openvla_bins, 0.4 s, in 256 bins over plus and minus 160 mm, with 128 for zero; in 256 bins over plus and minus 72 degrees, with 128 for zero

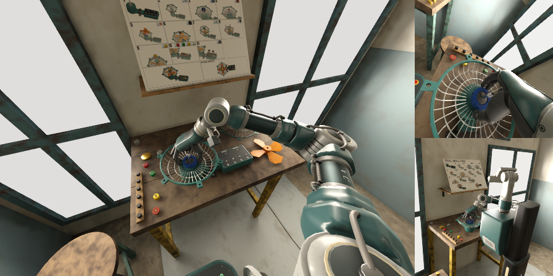R -68 85 521, 3 76 65, -100 6 -2, 58, tips 14 10 124, 24 83 125, 6 83 125, -10 39 64, -21 39 58. Base. Head -21 43. Camera 499, -2 -75 -66

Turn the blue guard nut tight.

128 127 127 126 71 79 141 129 131 128 128 125 128 128 125 128 128 128 129 128 128 129 128 128 128 128 128
